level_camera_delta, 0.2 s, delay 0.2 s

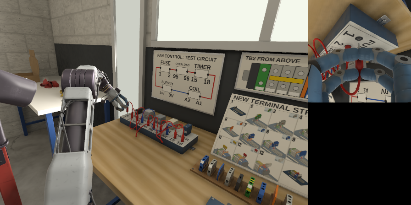R -158 356 912, 67 74 0, 2 -2 100, 0, tips 18 -6 130, 18 3 130, -18 9 131, -18 -10 131. Base. Camera 1246, 2 32 95, 100 -5 0

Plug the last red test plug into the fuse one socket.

R501512501501500497500t500519485i500472475m500471475r500529476
